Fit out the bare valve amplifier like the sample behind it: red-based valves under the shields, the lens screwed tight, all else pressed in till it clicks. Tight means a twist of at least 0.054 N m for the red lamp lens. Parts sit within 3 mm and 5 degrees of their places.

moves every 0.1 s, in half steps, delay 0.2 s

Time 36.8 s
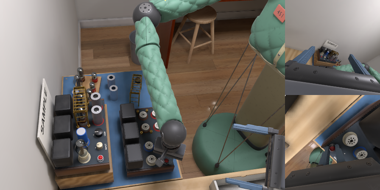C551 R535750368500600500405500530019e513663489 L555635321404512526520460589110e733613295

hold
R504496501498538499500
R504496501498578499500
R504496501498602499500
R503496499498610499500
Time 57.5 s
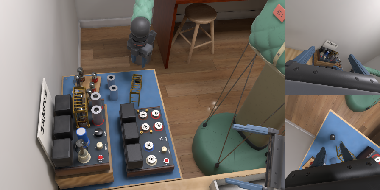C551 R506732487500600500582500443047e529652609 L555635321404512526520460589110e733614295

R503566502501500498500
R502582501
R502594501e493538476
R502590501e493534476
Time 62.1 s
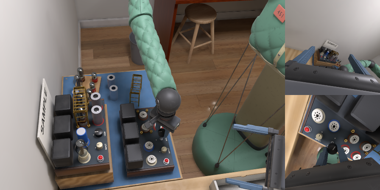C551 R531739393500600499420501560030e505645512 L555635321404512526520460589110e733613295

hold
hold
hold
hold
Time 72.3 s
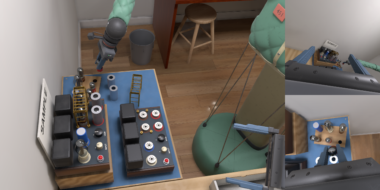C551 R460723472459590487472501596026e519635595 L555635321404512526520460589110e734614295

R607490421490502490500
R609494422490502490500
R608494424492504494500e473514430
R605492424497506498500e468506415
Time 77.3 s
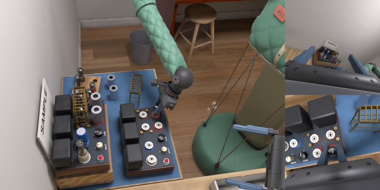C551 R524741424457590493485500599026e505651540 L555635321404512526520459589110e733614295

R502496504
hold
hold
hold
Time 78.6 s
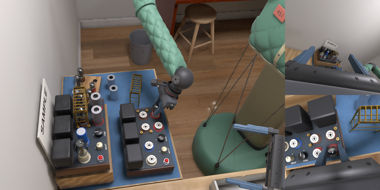C551 R524741425457590493485500599041e505651540 L555635321404512526520460589110e733613295

hold
R501482503
R501466503
R497448505
R489436509500504500503
R463438523497508498500
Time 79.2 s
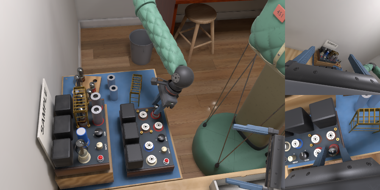C551 R524738425457590493485500599041e504650541 L555635321404512526520460589110e733613295

R434448540495514494500
R411470553486518488500
R398486557477518487500
R390498558475518488500
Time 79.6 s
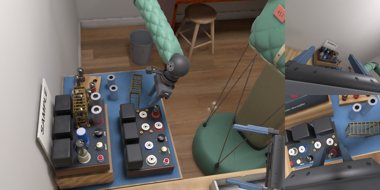C551 R516726429458591494490502600044e505643549 L555635321404512526520460589110e733613295

R390504558477520491500e523506583
R393506558489522498500
R389504563505526503500
R390506565520528506500
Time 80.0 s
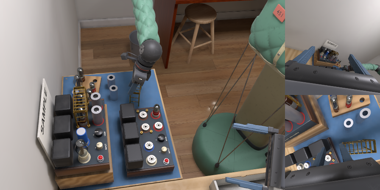C551 R494726440465592484505519598044e509643571 L555635321404512526520460589110e733614295

R389508570529530508500
R402510562526528508500
R413514557520524506500e489500463
R439518543512516503500e492502473
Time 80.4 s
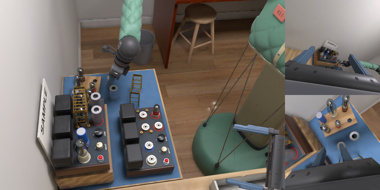C551 R470727453461592502524509597044e510642574 L555635321404512526520460589110e734614295

R457520531506512502500
R480516515
R494508505
R501502503
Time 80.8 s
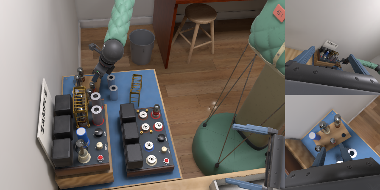C551 R455732463460590516537500593044e509642570 L555635321404512526520460589110e733614295

hold
hold
hold
R498510503
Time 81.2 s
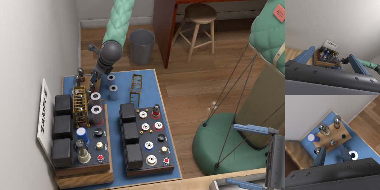C551 R454733463459590517538500593044e509642570 L555635321404512526520460589110e734614295

R494524505
R487544508499500502500
R479556510
R478562511
R480560511
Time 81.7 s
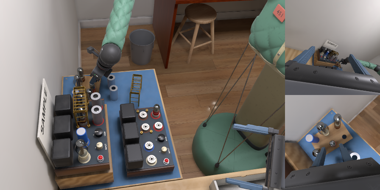C551 R453738464459590517538500593044e509645569 L555635321404512526520460589110e734614295

R483546510
R490532508
R495516504
R498508503
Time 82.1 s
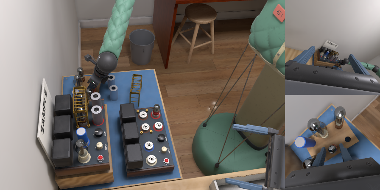C551 R448751466459590517538500593044e509651567 L555635321404512526520460589110e734614295

hold
hold
R501498503500500500471
hold
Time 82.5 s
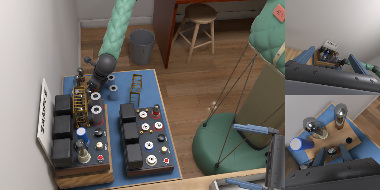C551 R447754466459590516538500593044e509652566 L555635321404512526520460589110e734614295

hold
hold
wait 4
R502488501
R502474501
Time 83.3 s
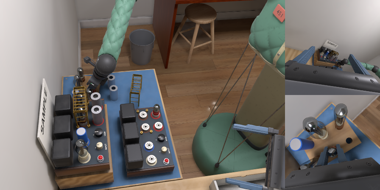C551 R447754466459590517538500593026e509652566 L555635321404512526520460589110e734614295

R501456503
R504440501498500499500
R520414489498494499500e497462505
R540402474498484496500e497458505
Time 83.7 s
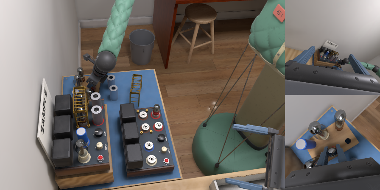C551 R447748466459590516538500593026e509650567 L555635321404512526520460589110e734614295

R565408450492472494500e499462509
R587428433483462493500
R600452425477458494500
R607464418477454494500
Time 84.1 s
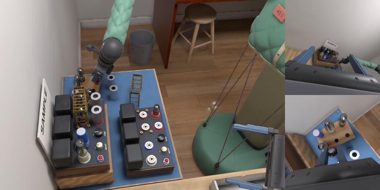C551 R458729458460591506524504597026e509641572 L555635321404511526520460589110e734614295

R610472417485454497500
R612472417496454499500e487496459
R612474421503456502500e481490439
R610474425508458503500e480486430
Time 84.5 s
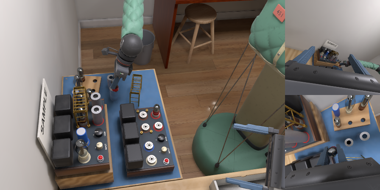C551 R480722441464592482491516598026e510640574 L555635321404512526520460589110e734614295

R608476426511460505500e479486418
R607476428513462509500e479482403
R607488428509462511500e483494397
R603502427507462512500e487502399
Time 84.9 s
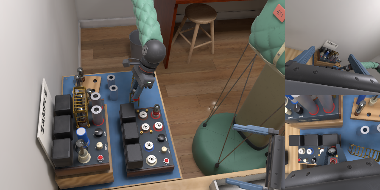C551 R503717424467592478461508592026e506637560 L555635321404512526520460589110e733614295

R588530439502466508500
R567552456498474506500
R537562477498486503500
R515554493499494502500
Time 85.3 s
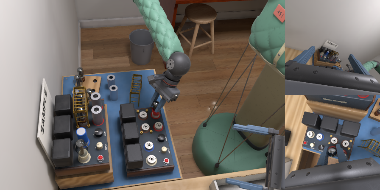C551 R523721409466590473439501579026e503637541 L555635321404512526520460589110e733614295

R504536501
R502514501
hold
hold
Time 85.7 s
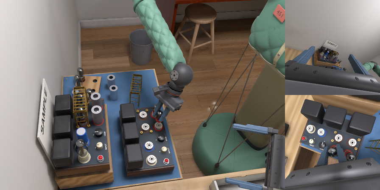C551 R526731407467590471435501576026e504644537 L555635321404512526520460589110e733613295

hold
R501498503
hold
hold
hold
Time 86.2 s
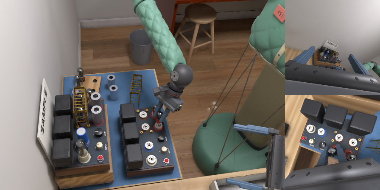C551 R526731407467590471435501576026e504644536 L555635321404512526520460589110e733614295

R504510505
R504524505
R503530507
R501526506
R501518503
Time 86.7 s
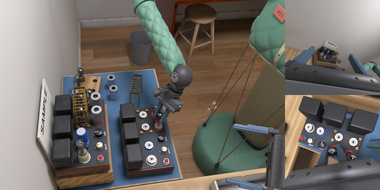C551 R527734407467590471435501576026e504646536 L555635321404512526520460589110e733614295

R502512501
R501506503
R501504503501500503500
R501502503
